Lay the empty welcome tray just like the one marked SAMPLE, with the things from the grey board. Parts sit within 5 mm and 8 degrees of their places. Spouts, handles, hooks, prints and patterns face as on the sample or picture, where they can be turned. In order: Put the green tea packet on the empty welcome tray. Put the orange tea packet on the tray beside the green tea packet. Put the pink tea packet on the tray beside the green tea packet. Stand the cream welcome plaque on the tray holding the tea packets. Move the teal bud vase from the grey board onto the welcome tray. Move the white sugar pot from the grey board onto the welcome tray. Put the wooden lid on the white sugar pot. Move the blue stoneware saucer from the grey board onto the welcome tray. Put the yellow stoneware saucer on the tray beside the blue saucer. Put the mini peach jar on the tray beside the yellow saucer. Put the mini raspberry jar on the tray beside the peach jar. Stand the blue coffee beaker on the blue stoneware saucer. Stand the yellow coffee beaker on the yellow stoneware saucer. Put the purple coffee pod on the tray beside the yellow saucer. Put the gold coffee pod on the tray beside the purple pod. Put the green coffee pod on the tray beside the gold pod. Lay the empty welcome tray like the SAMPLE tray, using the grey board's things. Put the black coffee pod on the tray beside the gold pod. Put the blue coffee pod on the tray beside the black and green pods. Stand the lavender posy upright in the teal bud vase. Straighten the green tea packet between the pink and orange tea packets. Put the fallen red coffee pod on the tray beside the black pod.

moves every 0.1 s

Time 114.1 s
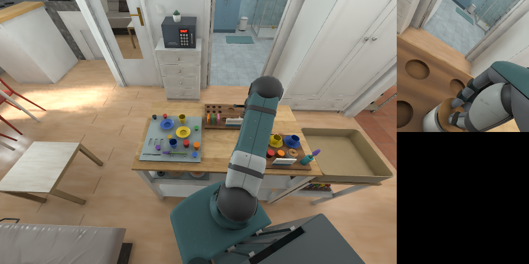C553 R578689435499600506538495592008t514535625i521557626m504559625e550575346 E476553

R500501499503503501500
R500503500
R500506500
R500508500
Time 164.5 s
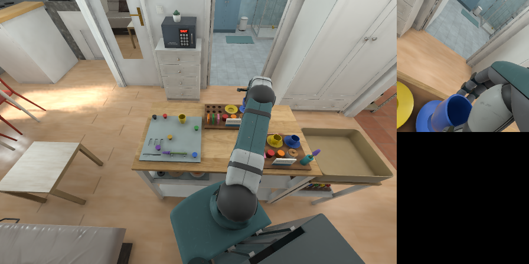C553 R585678457501600501533498594048t514514624i522577626m504577625e551589352 E476553

R515535509501502500500
R506526504
R501513500
hold
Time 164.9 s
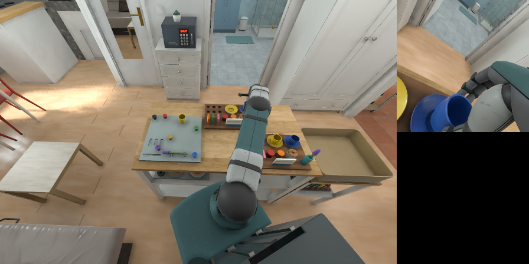C553 R589689459501600502534498594048t515514624i521577625m504577625e554602354 E476553

R500500500
hold
hold
R500500501499499499500
R500501502498498499500
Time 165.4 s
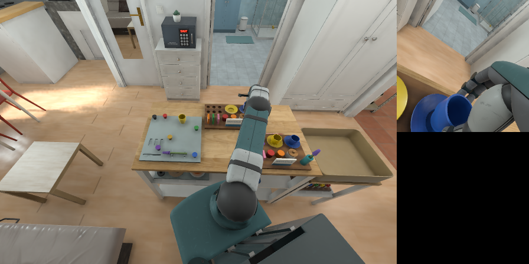C553 R589689460502600502534498594048t515514624i521577625m504577625e554602354 E476553

R499505501
R499509500
R500511500
R500511500
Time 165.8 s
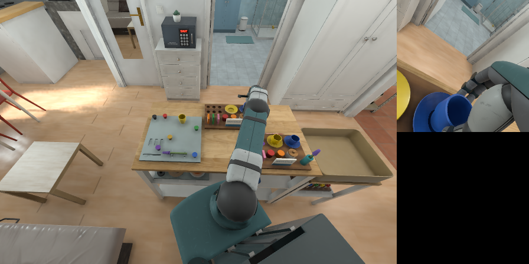C553 R589692460502600500533499595048t515514624i521577625m504577625e554605355 E476553

R500507500
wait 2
R500501500t501507500i499497500m500497500
Rt500502500i500499500m500499500
Rt500499500i500501500m500501500
Rt500497500i500503500m500503500
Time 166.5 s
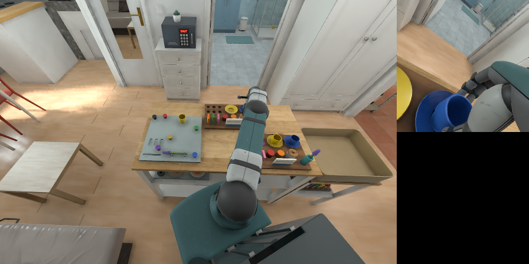C553 R589694460502600501533499595049t515514624i521577625m504577625e554607355 E476553

Rt500496500i500504500m500504500
hold
Rt500499500i500503500m500503500
hold
R500498500
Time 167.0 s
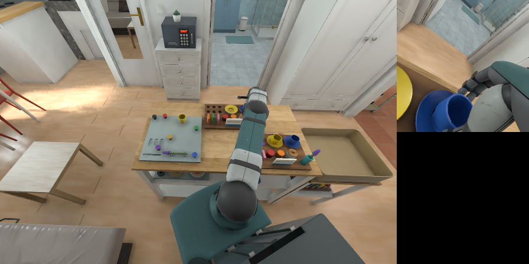C553 R589694460502600500533499595057t514510624i521582625m504582625e554607355 E476553

R500491500
R499484499
R492481498500499500500
R482483495500498500500
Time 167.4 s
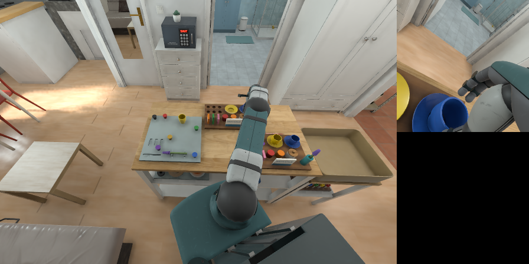C553 R588689460502600501532499595057t515510624i521582625m504582625e553602355 E476553

R467489492500496500500
R453495489500494500500t501499500i500502500m501502500
R446500487500493500500
R443501487500492500500
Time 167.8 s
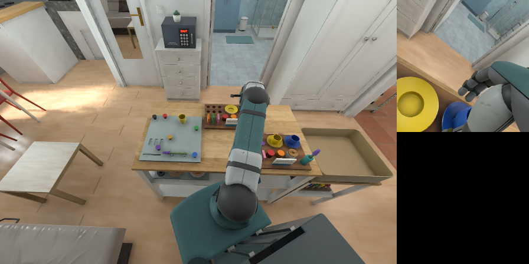C553 R572686456502600501525498597059t515510624i521584625m504584625e546588353 E476553

R443501486499492500500
R442500486499492501500
R442500486500492501500
R442501487500492501500
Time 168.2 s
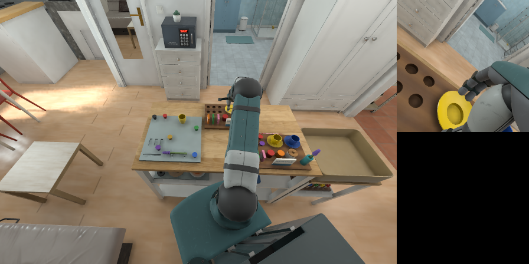C553 R549687450502600502514498599060t515510624i521584625m505584625e536579352 E476553

R443501487500492501500
R443500487500491501500
R442500486500491500500
R442500486500491500500
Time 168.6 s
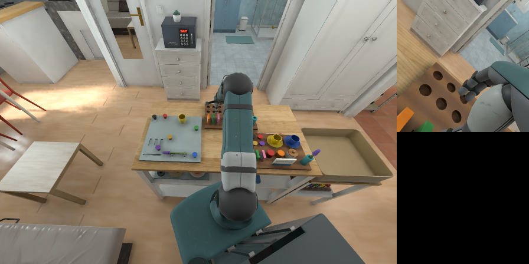C553 R526687444501600502502498600060t515510624i521584625m505584625e526574350 E476553

R442501486499491501500
R442501487499491501500
R442500487500490500500
R442500486500490500500
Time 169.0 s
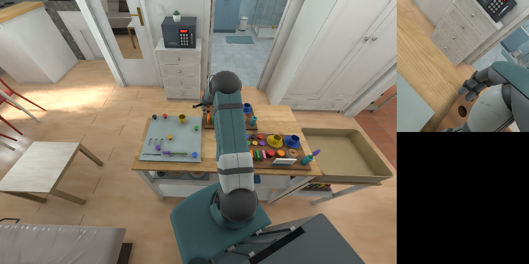C553 R503687439501600502488498599060t515510624i521584625m505584625e516572348 E476553

R442500485500490501500
R442501486500491501500
R444501487500491501500
R448500487500491501500
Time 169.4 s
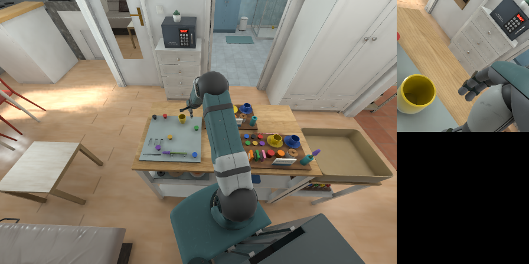C553 R481687434500600502475498597060t515510624i521584625m505584625e506571346 E476553

R459500490500493500500
R472500493500496500500
R486500496500498500500
R494500498
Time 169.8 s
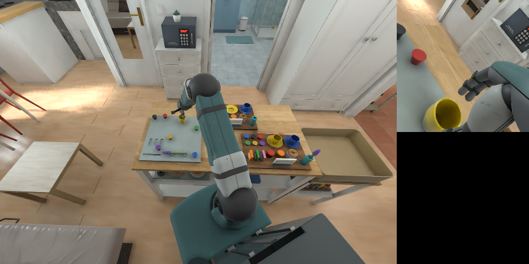C553 R468687431500600502468498595060t515510624i521584625m505584625e501572345 E476553

R498500500500500500500
R499500500
R500501500
R500507500
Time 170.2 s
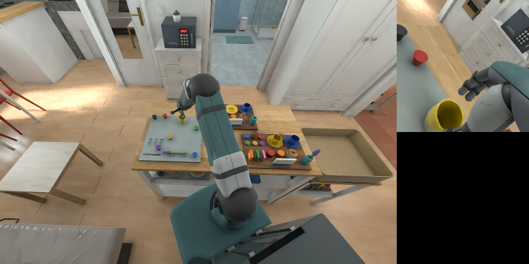C553 R468687430499600502468498595060t515510624i521584625m505584625e501572345 E476553

R499514500
R499518500
R500516500
R500510500
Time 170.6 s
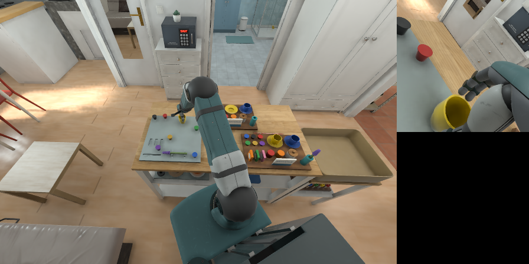C553 R468694430499600502468498595060t515510624i521584625m505584625e500576347 E476553

hold
R500501500
Rt500506500i500495500m500495500
hold
